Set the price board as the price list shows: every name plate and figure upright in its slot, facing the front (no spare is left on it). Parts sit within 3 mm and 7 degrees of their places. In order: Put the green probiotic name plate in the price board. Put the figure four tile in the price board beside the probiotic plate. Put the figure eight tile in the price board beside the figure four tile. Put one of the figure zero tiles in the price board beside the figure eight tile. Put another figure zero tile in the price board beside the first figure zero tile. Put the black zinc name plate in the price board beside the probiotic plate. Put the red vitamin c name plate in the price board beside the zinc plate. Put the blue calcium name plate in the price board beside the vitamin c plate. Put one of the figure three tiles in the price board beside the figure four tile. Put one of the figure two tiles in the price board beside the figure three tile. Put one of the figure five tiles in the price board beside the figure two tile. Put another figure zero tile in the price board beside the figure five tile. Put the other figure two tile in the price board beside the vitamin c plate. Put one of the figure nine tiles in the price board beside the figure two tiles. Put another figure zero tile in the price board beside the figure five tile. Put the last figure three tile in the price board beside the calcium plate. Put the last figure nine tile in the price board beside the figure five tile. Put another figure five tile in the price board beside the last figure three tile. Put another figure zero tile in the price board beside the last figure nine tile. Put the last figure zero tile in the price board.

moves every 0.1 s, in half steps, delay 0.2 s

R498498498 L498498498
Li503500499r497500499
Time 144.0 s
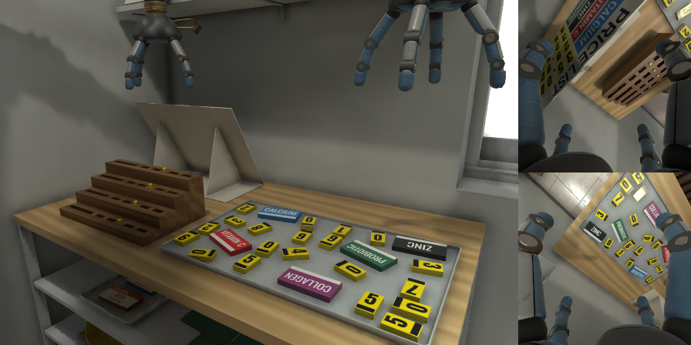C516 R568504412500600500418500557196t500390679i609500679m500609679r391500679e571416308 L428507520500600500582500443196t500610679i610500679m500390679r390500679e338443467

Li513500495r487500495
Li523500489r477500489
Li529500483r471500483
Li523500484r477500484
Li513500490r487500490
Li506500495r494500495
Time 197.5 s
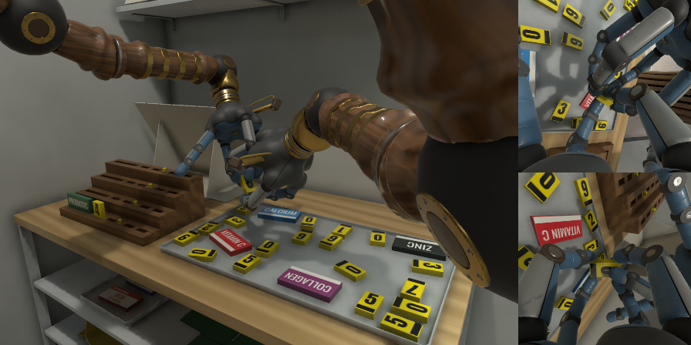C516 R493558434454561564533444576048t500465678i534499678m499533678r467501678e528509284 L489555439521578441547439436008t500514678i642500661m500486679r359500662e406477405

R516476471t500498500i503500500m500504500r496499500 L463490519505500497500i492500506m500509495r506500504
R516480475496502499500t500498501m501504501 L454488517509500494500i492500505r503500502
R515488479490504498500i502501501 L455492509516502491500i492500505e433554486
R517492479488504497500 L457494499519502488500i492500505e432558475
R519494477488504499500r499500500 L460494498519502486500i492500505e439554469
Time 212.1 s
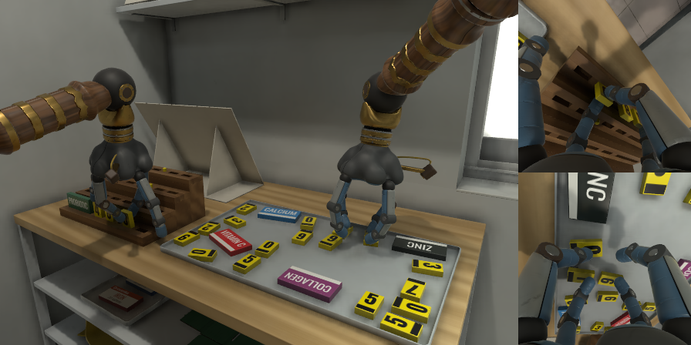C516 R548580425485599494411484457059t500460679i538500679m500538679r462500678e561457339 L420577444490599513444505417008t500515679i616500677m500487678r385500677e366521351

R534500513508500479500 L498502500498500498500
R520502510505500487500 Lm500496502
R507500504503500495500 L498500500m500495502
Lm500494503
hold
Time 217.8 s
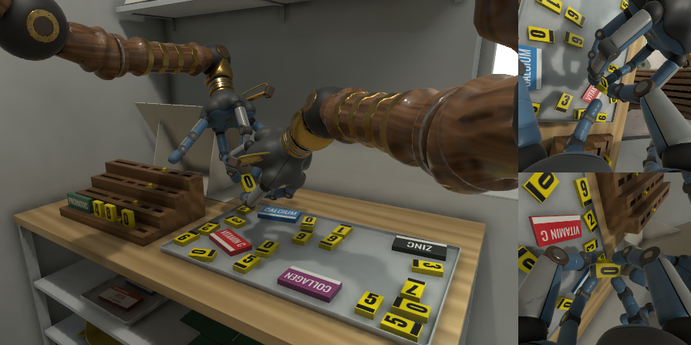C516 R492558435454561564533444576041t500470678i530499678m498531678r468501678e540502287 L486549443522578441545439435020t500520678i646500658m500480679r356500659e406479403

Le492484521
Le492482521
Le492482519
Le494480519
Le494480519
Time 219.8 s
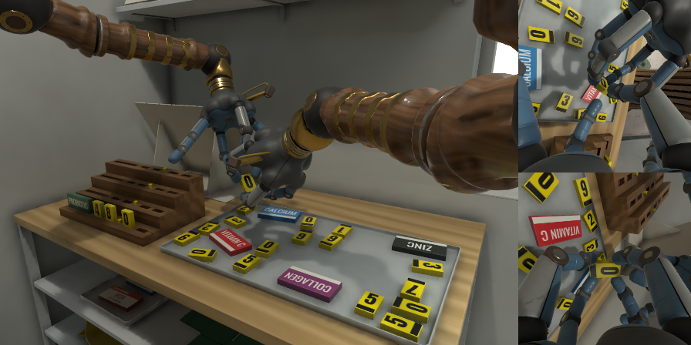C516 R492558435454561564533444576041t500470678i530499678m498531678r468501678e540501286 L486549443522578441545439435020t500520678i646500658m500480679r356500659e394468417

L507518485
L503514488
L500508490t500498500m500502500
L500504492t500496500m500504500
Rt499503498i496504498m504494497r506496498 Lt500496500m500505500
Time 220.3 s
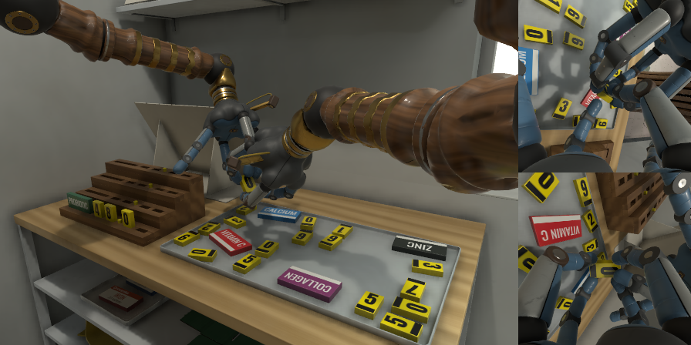C516 R492558435454561564533444576041t500470678i530499678m498531678r468501678e540501287 L488555441522578441547438437020t500520678i646500658m500480679r356500659e399469415

R498496498t500501499i499501499m502498499r502499499 Lt500496500m500505500
Rt500499500i501500500m500501500r499500500 L497496497t500496500m500505500
R498496500t500499500i501501500m500502500r499500500 Lt500501500m500505500
R496496499t500498500i502501500m500502500r498499500 L495496497t500501500m500503500
Rt500498500i502501500m501502500r498499500 Lt500496498i499500501m500505497r499500499
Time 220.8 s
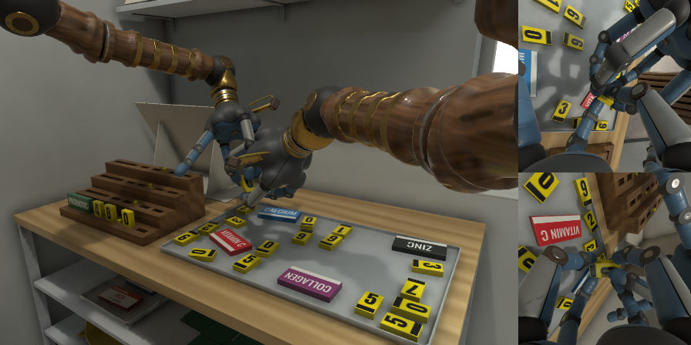C516 R492558435454561564533444576043t500469678i531498678m498532678r467502678e540501287 L489555440522578441547438437010t500515679i646500658m500486679r356500659e399469414

R499496496t500498500i503501500m501503500r498499500 Lt500491496i493500506m500508494r503500502
R507490487t500497500i503501500r498499500 L494500501r508500506
R513484476t500497500m500503500r498500500 L489502506i492500506m500509495r509500507
R519476469t500492500i508500500m501508500r492500500 L477496511500502498500i492500506r506500504
R523472468t500487500i513500500m501513500r486500500 L462490514503506495500i492500506r502500502
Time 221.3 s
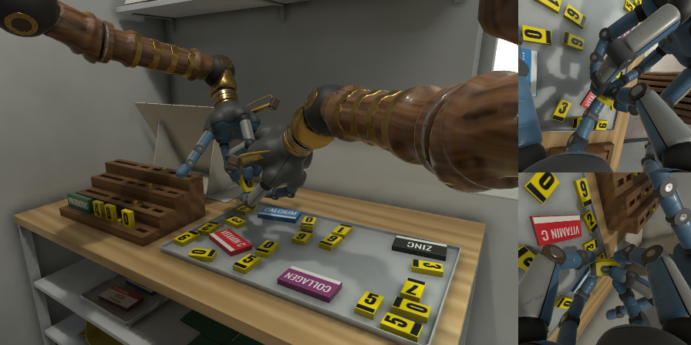C516 R494557433454561565533444576051t500465678i535499678m499535678r464501678e541500284 L488555441522578441547438437008t500514678i640500663m500487679r365500667e399469414

R536482473501496496500t500483500i518501500m501517500r482499500 L453488508511514488500i492500505
R552492476502492490500i514501501r487499501 L447490497518524481500i492500505r499500499e411528514
R562498478503490488500m500508500r494499500 L447490491523528480500i492500505
R576504479501486484500r498500500 L441490487525532479500i492500505r502500501
R588508482500484480500i501500500 L434492482529536478500i492500504r504500502
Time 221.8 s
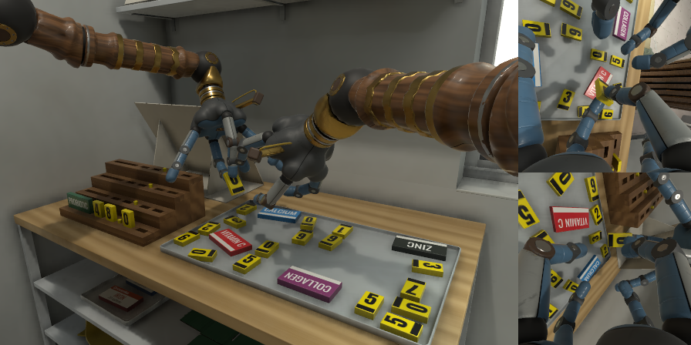C516 R503552426455562564529442576084t500447678i552500678m500551678r447500679e546496278 L479554443522580445534441427008t500514679i629500670m500487679r371500671e384474417

R596514484497484475500e551448521 L427494480535540479500r505500503
R601518487492484472500 L419496477539542482500
R604522490484484470500 L415500476542542484500i496500502r504500502e390526470
R602524491478484469500 L413502475545540489500e390520468
R600526493472486467500 L413504475548538494500e393514463
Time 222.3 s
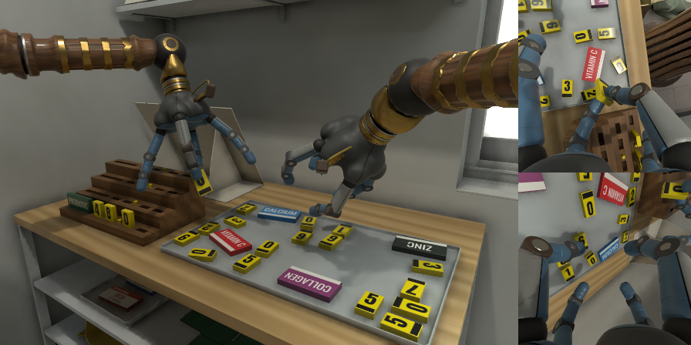C516 R531557421461574555503441581090t500446678i555500679m500554678r445500679e561481282 L459553439524592468490469405008t500514679i619500676m500487679r376500674e347486410

R599530495466488468500 L414510473551536499500i499500500r503500501e398508460
R597532496462490467500 L416516474553532503500e402500461
R593534495460492465500 L417522476556528508500r503500501e410494462
R584538498458496465500 L426536484551522509500r504500501e426494464
R576542498460498469500 L442558494541514509500e451502469
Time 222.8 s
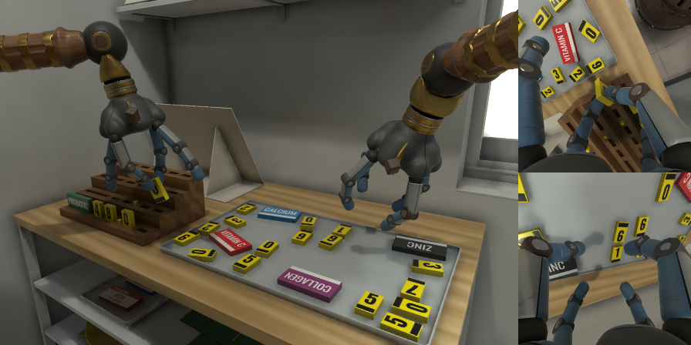C516 R557566419477593529480466592090t500446678i555500679m500555678r445500679e570466299 L438555434523597504460513409008t500514679i615500677m500487679r381500676e322488401

R562540497469498475500 L467566503527508506500e482508480
R544532497484500486500 L490556510
R522522494 L502534509
R508510493 L503512503
hold
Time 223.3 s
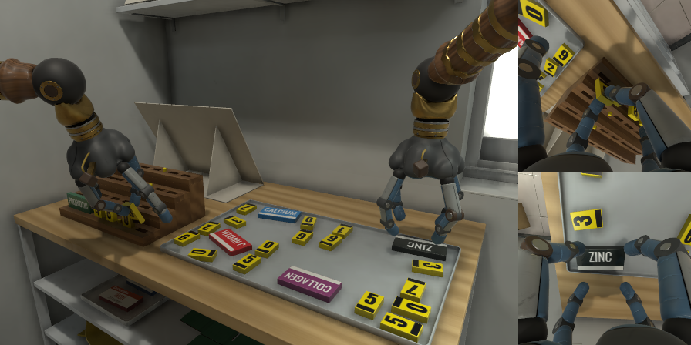C516 R578577418499600500473499596090t500446678i555500679m500555678r445500679e567460324 L426570435519593532448538424008t500514679i615500677m500487679r385500677e311490393

R497496497498500498500
L496500499
hold
hold
hold
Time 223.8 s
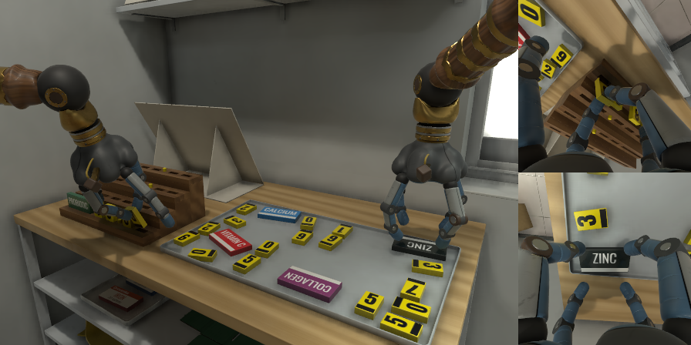C516 R578578417500600500473500596090t500446678i555500679m500555678r445500679e566460324 L426571435519593532448537423008t500514679i615500677m500487679r385500677e311490393

R500498498 L500498500
L500500500
L500500500
hold
hold
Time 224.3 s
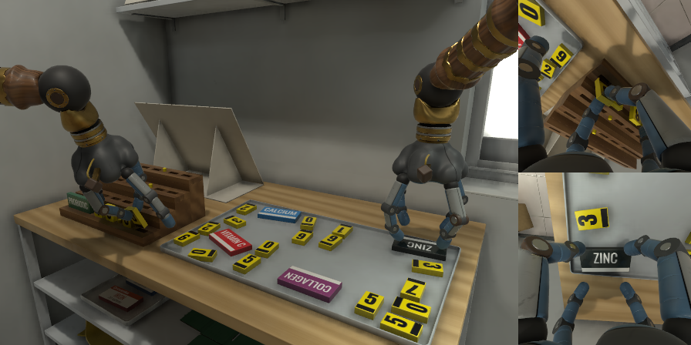C516 R579578417500600500473500596090t500446678i555500679m500555678r445500679e566460324 L427571435519593532448537423008t500514679i615500677m500487679r385500677e312490393

R492496519508500502500 L497506497503500503500
R486496538518500504500 L497512497505502503500
R484500548520500504500 L497510497
R484504546520498504500 L496504499
R486512536516498503500 L496500501502498502500t500495497m500510494
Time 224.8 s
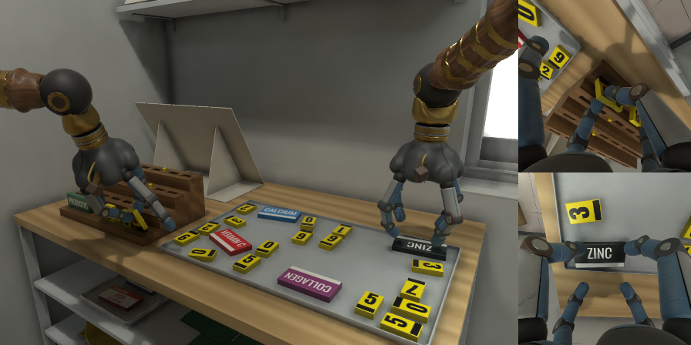C516 R577578423498600507473492596090t500446678i555500679m500555678r445500679e565462324 L427573435518592534447538425008t500514679i615500677m500487679r385500677e313490393

R492516521510500502500 L496500499505496507500
R494510509e490506510 L503502495509494514500
R498502502504500499500e498500508 L512504490514490519500
Rt500499501 L510502490511492515500
R497500497 L502500492
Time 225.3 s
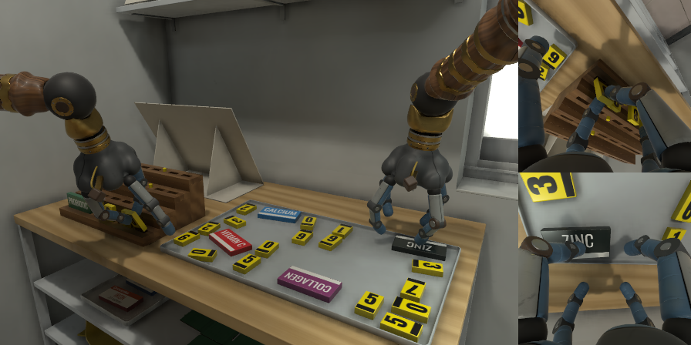C516 R575581431495599517473483595089t500446678i555500679m500555678r445500679e563465326 L427574435510592539446538425008t500515679i615500677m500488678r385500677e320493394

R485500501 L498498498497500503500
R472502504t500498501 L500498502491500504500
R466502505 L503500507486500507500
R467502503 L504502511479500512500
R467502503 L510504512474502515500
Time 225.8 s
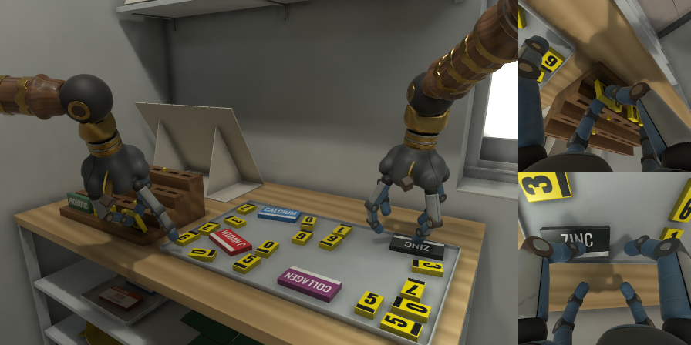C516 R572581432496598517472482594089t500446679i555500679m500555678r445500679e563466326 L428574434502592538446533423008t500515679i615500677m500488678r385500677e324494396

R467502503t500498500 L509504514474500517500t500495498m500507497
R469502504 L508506512478500516500t500498499m500502499e554486534
R469502502 L506508509483500511500t500501500m500499500e545486528
R478502499t500498501 L503504505491500506500t500502500
R488500497 L498500500t500502500m500499499
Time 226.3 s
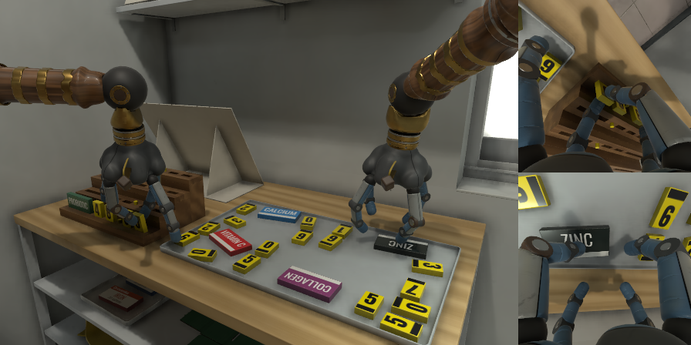C516 R564581433496598517472483594090t500445678i555500679m500555678r445500679e562466326 L430576437489598517442508419009t500515679i615500677m500487679r385500677e337491404

R494488499
R497478493500500500500 Li502500499m500497500r498500499
R508476473490500498500t500501500e512478503
R513482450480502496500e513472507
R514492444478502495500 Lm501497502
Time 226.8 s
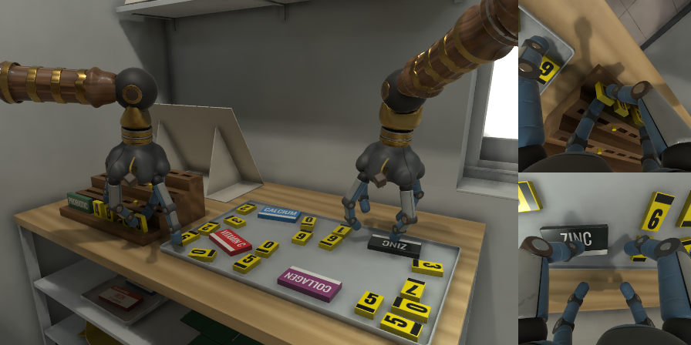C516 R562579433496599517472483595091t500444679i555500679m500555678r445500679e563465325 L430576437487598515442505419011t500517679i616500677m499487677r385500677e338491404

R511502449480500496500 Lm501497502
R505504468486500497500 Lt500499500m501497502
Lm501496502
R498498500
hold
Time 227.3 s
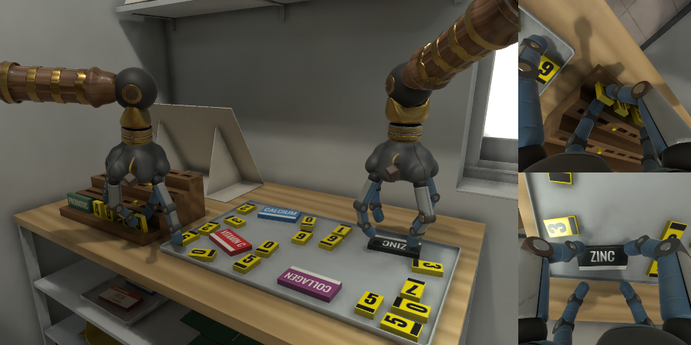C516 R566578420500600501473499596090t500445679i555500679m500555678r445500679e566461325 L430576437487598515442505418012t500517679i617500676m500486678r383500676e338491404

R498498500500498498500 L498498500
R493502503 L498490500m501495502
R487508505498496500500 L498478500t500502500m501493502
R489516504 L504462501498500498500t500503500m500495501
R496520501 L512452501495500495500i513500493m499499500r487500494
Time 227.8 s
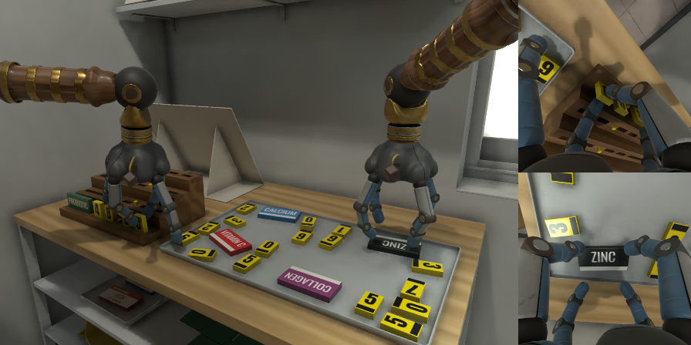C516 R566578421501600501472499596090t500445679i555500679m500555678r445500679e565461326 L430575437487598515442505419013t500516679i617500676m500484679r383500676e338491404

R497520497 L524448503482496488500i517500491r484500491
R497520497 L539450508470492479500i517500490m500501499r480500488
R498518498 L552452513461484471500i515500490r483500488e523496509
R498512500t500504499i497500500m500498500r503500500 L562456515456476468500i512500491r487500491e535496509
R496506499t500509499i492500500m500492500r508500500 L566462516454470474500i509500493r493500494
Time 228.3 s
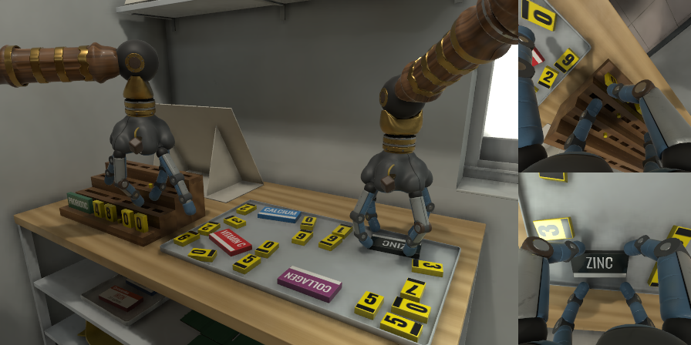C516 R564584421500600500470500596090t500445679i555500679m500555678r445500679e563464328 L436563438496600502445500417020t500519679i633500668m500480679r368500668e339489406

R497502497t500505500i497500500m500497500r504500500 L568468515458464479500
R498500498t500503499i494500499m500495499r505500499 L571472513460458487500i502500498r498500498
Rt500505499i491500498m500492498r509500498 L569476511460452494500
Rt500505498 L567480510463450502500i501500498
R498500498t500506498 L565484510465450509500i503500497e566480518
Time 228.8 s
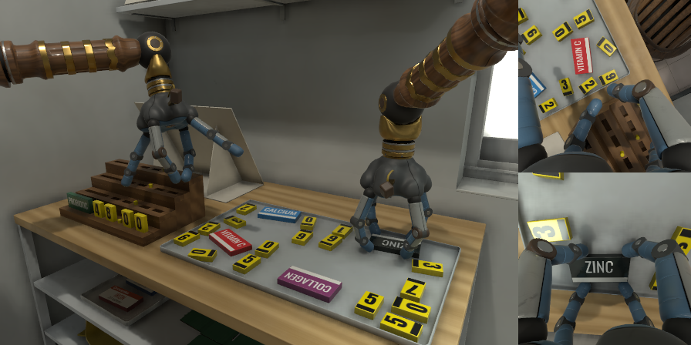C516 R564586421500600500471500596078t500452678i549500678m500549678r450500678e561465329 L458552442524590464474470408019t500519679i644500659m500481679r355500658e355488409

Rt500505499m501494499 L564486507468448514500i505500496e564476518
R498498498r506498498 L558490504472448518500i503500497
R497492497 L551494501475454521500i503500497
R497484497 L543496499479460520500i501500499
R492466500500502500500e508482502 L535496499486468516500
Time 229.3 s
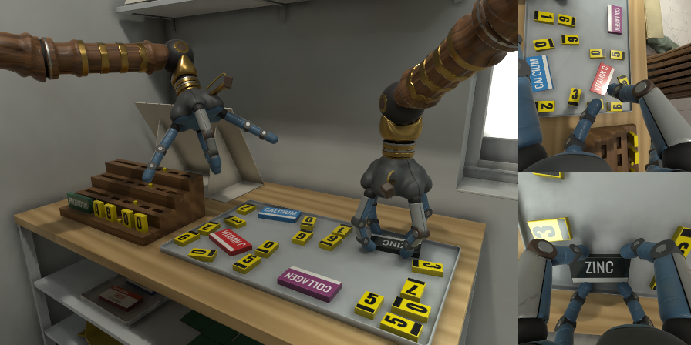C516 R565586421500600500471500596075t500453678i547500678m499547678r452501678e562465329 L476549444534580451523442422019t500519679i645500658m500481679r354500657e372483413

R483450503500510500500e512476501 L528498496491476512500
R471450504502534500500e508486500 L522500494494486507500
R460462504502558502500i494502498m502494498r506497498e500500498 L516502493
R460470506502568502500e495512497 L507500497
R458474507503570505500e493516494
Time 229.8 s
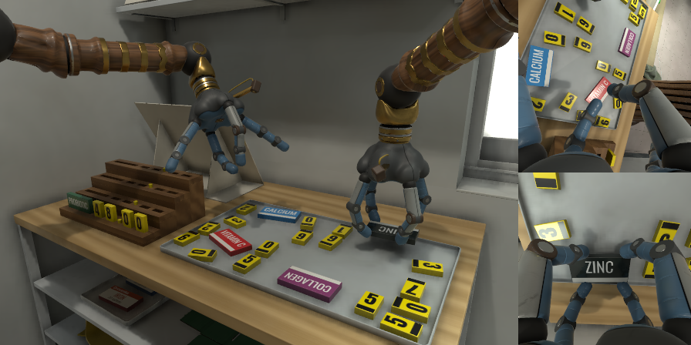C516 R561577422500600501483499598075t500453678i547499678m499547678r452501678e565461327 L485549444535579449546438436019t500519679i646500657m500481679r354500657e379481413

R452476506505570507500e493518492
R450476506507570508500 L497498497
R450476506508568510500
R445480507507568514500r506496499
R443482508508568518500e482538478
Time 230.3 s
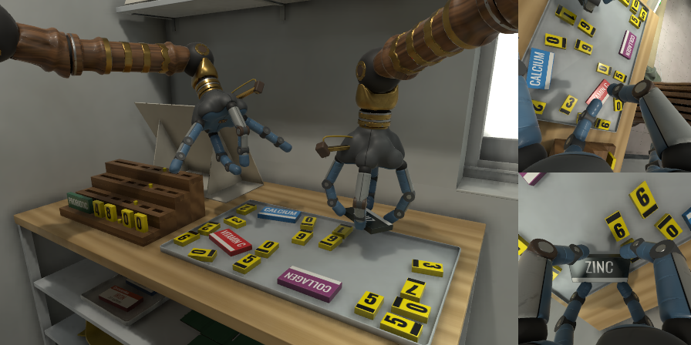C516 R549570424497600505547497588075t500453678i547499678m499547678r452501678e565465322 L486549444536579450546438436019t500519679i646500657m500481679r354500657e380480413

R439482507510566521500e482542472
R435482507511562525500e475552462
R428482509515560528500e464562456
R424484510518556532500e456570448
R422484510520550539500i495503499m503495499r507496498e445576441
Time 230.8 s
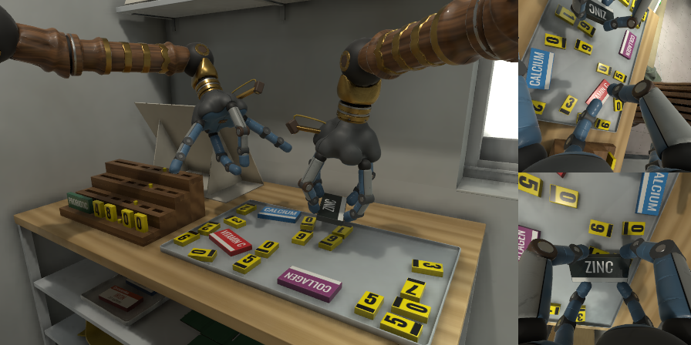C516 R532565427485597521593506537075t500453678i547499678m499547678r452500678e558481309 L486549443536579450546438436019t500519679i646500657m500481679r354500657e380480413

R418486511523542544500e432582434
R414486512529534545500e417582431
R409490513535524546500e406580433
R413490516538516543500e404570443
R429490516527508528500
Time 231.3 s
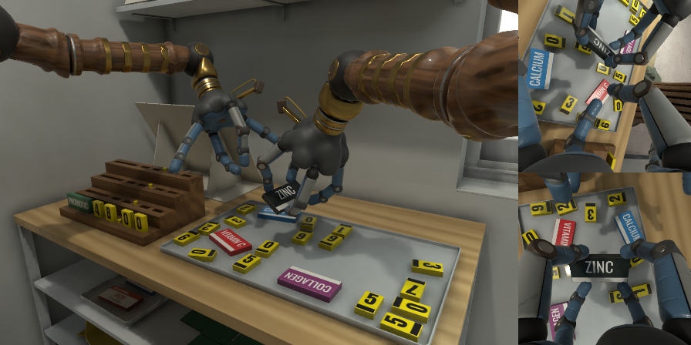C516 R509561432464579550591541502075t500453678i547500678m499547678r452500678e538503290 L486549443536579450546438436019t500519679i646500657m500481679r354500657e380480413

R448492513514502513500
R470496506
hold
L498498498
hold
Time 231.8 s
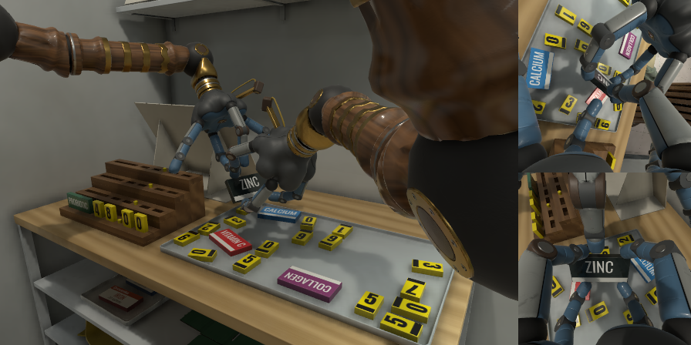C516 R494558436454562564583556506075t500453678i547500678m499547678r452500678e527509286 L486549444536579450546438436019t500519679i646500657m500481679r354500657e380480413

hold
hold
R496498499
L494498499
hold
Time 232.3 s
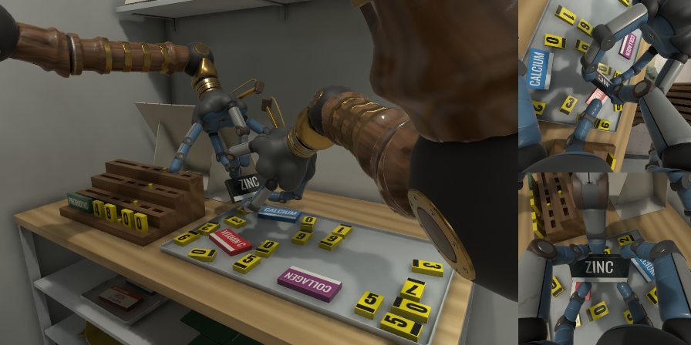C516 R494558436454562564583556506075t500453678i547500678m499547678r452500678e527509286 L486549443536579450546438436019t500519679i646500657m500481679r354500657e380480413

hold
hold
Rm504494498r507495498 L504510491
L511522486500502498500
L512524484
L507518485
